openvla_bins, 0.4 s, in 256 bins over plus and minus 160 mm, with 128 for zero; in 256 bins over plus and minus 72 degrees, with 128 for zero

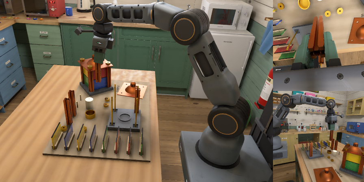R -156 -135 938, -19 84 51, 5 -51 86, 21. Base. Camera 649, 5 -85 -52

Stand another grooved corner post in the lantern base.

193 121 116 128 127 128 2 128 128 128
